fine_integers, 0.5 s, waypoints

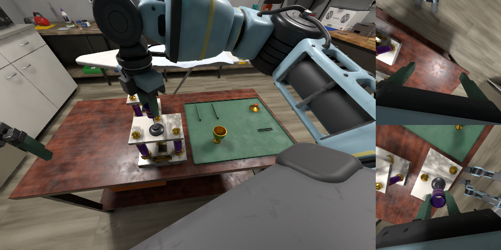R 504 -55 264, 1 0 -100, -92 -39 -1, 31. L 477 265 246, 0 0 -100, 0 100 0, 110. Base. Head -26 49. Camera 207 -34 513, 59 -28 -76, -44 -90 0
50428,-5537,26389,-26188,17301,-76,3127,47672,26471,24608,1,31415,4,11000,0,0,0,-4514,8591

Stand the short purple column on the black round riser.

50389,-5502,22658,-26179,17315,-66,2641,47678,26471,24599,0,31417,0,11000,-7,-9,0,-4507,8590
